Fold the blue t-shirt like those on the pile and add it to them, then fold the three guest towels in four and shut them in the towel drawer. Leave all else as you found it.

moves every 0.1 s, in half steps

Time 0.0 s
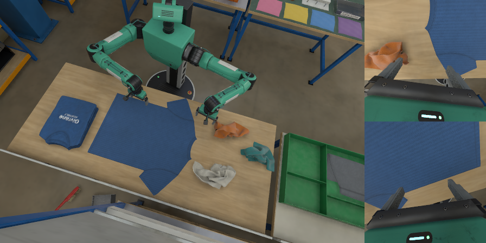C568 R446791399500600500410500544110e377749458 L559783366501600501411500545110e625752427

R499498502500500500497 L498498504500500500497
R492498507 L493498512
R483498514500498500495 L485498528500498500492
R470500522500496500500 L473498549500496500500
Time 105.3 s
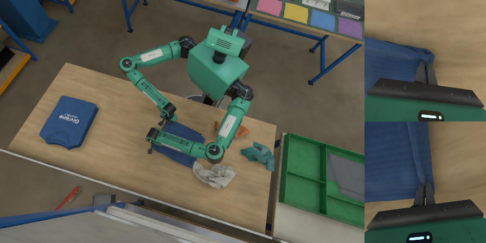C568 R499822374500600500408500539004e433743433 L480824331500600500408500540004e565744302

R502460501 L502460501
R502464501 L501462503
R502470501 L501470503
R502480501e499482502 L502480501e500488500
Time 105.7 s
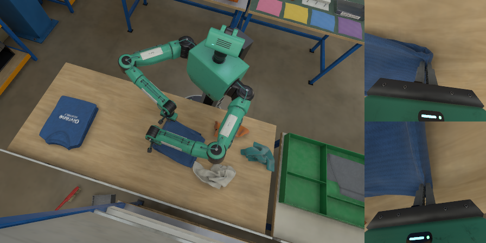C568 R499814374500600500408500539004e433739434 L480816331500600500408500540004e566740302

R501490503e500490500 L502490501e499490502
hold
hold
hold
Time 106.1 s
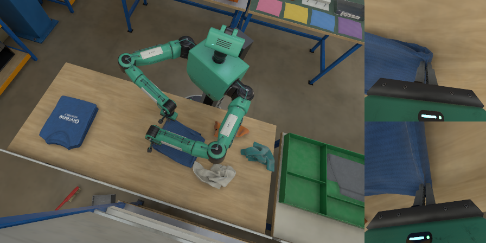C568 R499813374500600500408500539004e433738434 L480815331500600500408500540004e566739302

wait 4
R502496501 L502494501
R502486501e500488500 L502484501e497490501
R502470501e500472500 L502470501e497474501
R502456501e499462502 L501456503e497462501
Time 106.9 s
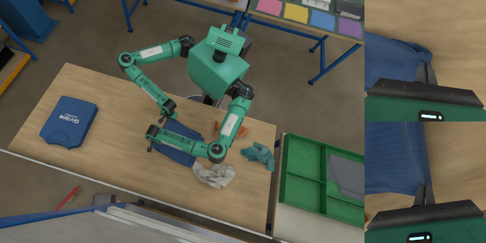C568 R499811374500600500408500539004e433734434 L480813331500600500408500540005e566735302

R502446501e499458502 L501446503e500458500
R501448503e499456502 L502448501e500458500
R501454503e499458502 L502454501e500458500
R502458501e500460500 L502458501e497460501
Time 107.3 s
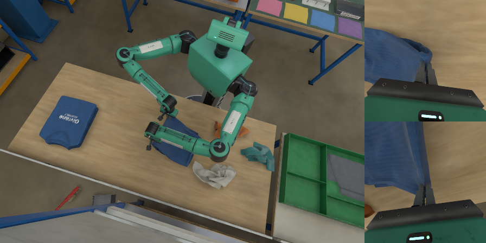C568 R499800374500600500408500539004e432724434 L480802331500600500408500540005e566725302

R502456501e500460500 L502456501e497460501
R501456503e499460502 L502456501e497460501
R501460503e500460500 L501458503e497462501
R501472503e501468498 L501470503e496468500
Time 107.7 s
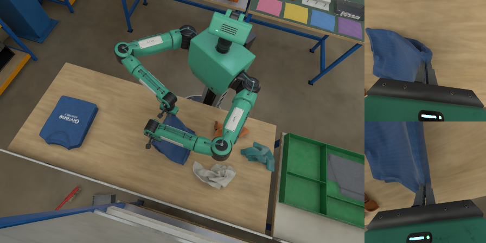C568 R499790374500600500408500539004e432715434 L480793331500600500408500540005e566716302

R502486501 L502486501e500484500
Re500498500 Le497498501
hold
hold
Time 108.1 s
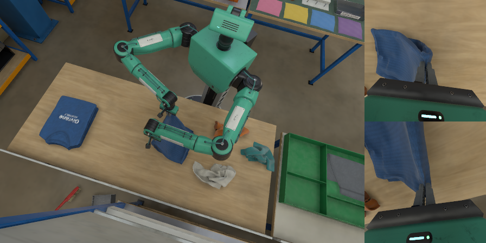C568 R499788374500600500408500539004e433713434 L480791331500600500408500540005e566714302

hold
hold
hold
R502486501 L502484501
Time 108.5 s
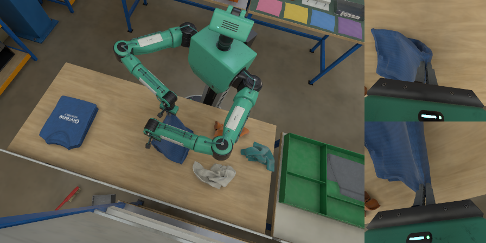C568 R499788374500600500408500539004e433713434 L480790331500600500408500540005e566714302

R500470500 L502468501
R502454501500502500500 L504452502
R501444503 L504440502
R500436500 L501430498
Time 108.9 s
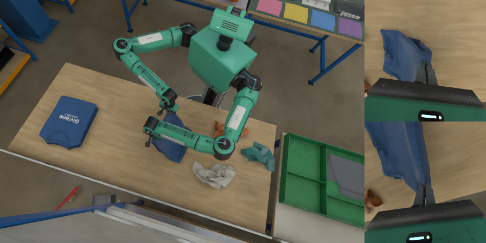C568 R499779374500600500408500540004e432708435 L480781330500600500408500540005e567709301

R499432497 L502428496502500501500e506466501
R499428497501500498500e502460508 L502426496e505462503
R499428497 L502426496500498500500
R496428495500496500500 L498426495500494500500
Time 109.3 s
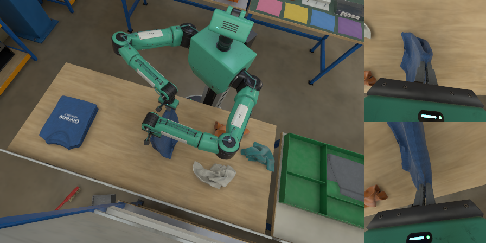C568 R499764373500600500408500540004e433700436 L480766329499600500408499539004e569701302

R490428493500492500500 L498428492500492500500
R485428490500492500500 L496428486500492500500
R481432490500492500500 L495432484500492500500
R476438489500488500500 L495436484500488500500e497468510
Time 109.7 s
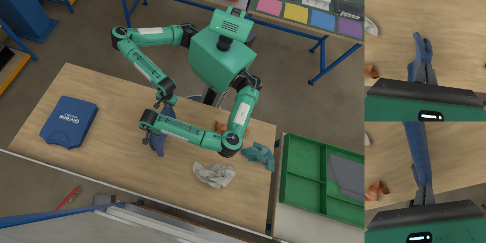C568 R495749371500600500406500534004e433693439 L479751326499600501406499534004e570695303

R473446487500482500500 L498444483498482499500
R468454487500478500500 L498454483498478499500
R464462487500474500500e499490511 L501462482500474500500
R458468489500474500500 L501466482500472500500
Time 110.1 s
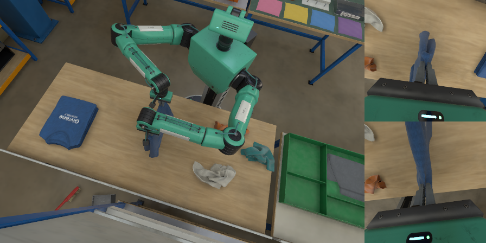C568 R489740368501600500402501521004e433690441 L478741322500600500402500521004e570690304

R456470490499474502500 L503468481500472500500
R454472489499472502500 L502470483500474500500
R452474488500472500500 L504474484500474500500
R452476488500472500500 L503476486500472500500
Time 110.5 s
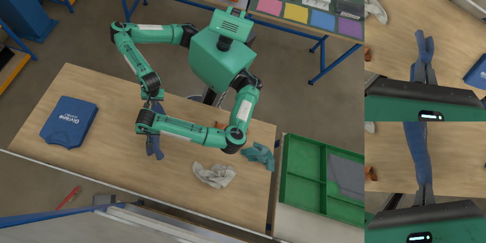C568 R479734365500600500400500501004e432690444 L478735318500600500400500501004e571687305

R453478486499472502500 L503478486499472502500
R455482482499474502500 L502480488499472502500
R457484483500474500500 L501482489500472500500e496488507
R460484481500472500500 L500484491500472500500e493488508
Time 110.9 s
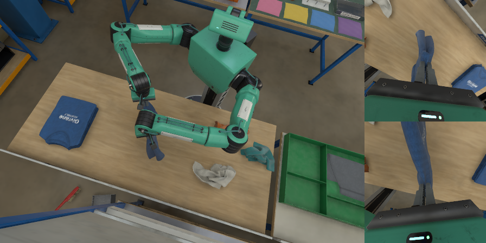C568 R467730361501600500402501478004e432691444 L478731314500600500403500477004e571684305

R460484481499472502500 L499486493500472500500e494494506
R460486478499472502500 L499486493500474500500e493496505
R460486476499472502500 L502486492500474500500e493494505
R461488475499474502500 L501486494500472500500
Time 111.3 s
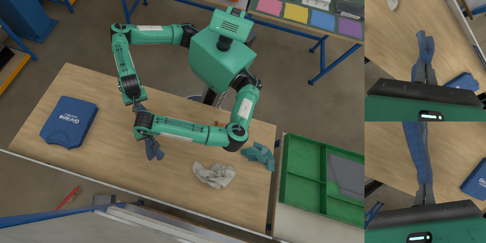C568 R458727355500600500409500458004e432692442 L478728312500600500409500458004e571682306

R462488473499474502500 L501488494500472500500
R463490471499472502500e511498476 L501490494500472500500
R463490471500472500500e512496477 L500492496500472500500
R465492472500474500500 L502492496500474500500
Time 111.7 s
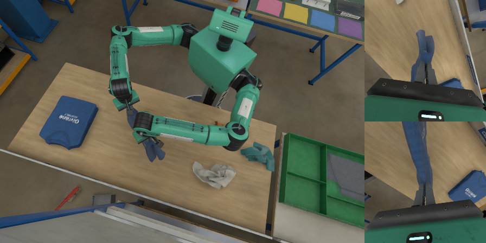C568 R450725350500600500418500442004e434691437 L477726310500600500419500442004e571681307

R469494474499478502500 L501494498499478502500
R476496478499482502500 L501494498499482502500
R485496485499486502500 L502496501500486500500
R492498493
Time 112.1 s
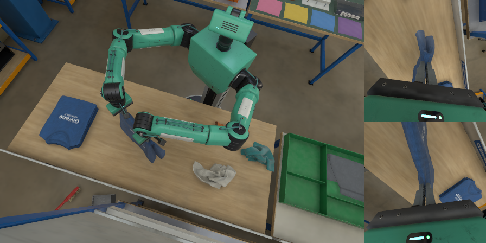C568 R443724343500600500429500430004e436692433 L477726310500600500430500429004e571680307

hold
R503498504500498500500 L503498504500498500500
hold
hold
